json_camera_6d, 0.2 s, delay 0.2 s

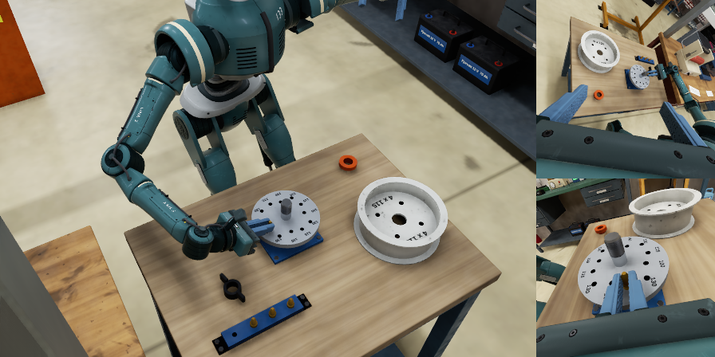R -3 117 1291, 74 -13 66, 58 61 -54, 10. L 297 -445 1351, -16 98 -9, -89 -18 -41, 110. Base. Camera 1137, 0 -67 -75
{"right": {"position": [-0.003, 0.117, 1.291], "rotation": [0.332, -0.783, -0.527, 0.583, 0.609, -0.538], "gripper": 0.010}, "left": {"position": [0.297, -0.445, 1.351], "rotation": [0.422, -0.014, -0.906, -0.892, -0.181, -0.413], "gripper": 0.110}, "base": [0.000, 0.000, 0.000]}

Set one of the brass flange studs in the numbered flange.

{"right": {"position": [-0.004, 0.119, 1.292], "rotation": [0.328, -0.784, -0.527, 0.584, 0.607, -0.539], "gripper": 0.028}, "left": {"position": [0.297, -0.445, 1.351], "rotation": [0.422, -0.014, -0.906, -0.893, -0.181, -0.413], "gripper": 0.110}, "base": [0.000, 0.000, 0.000]}
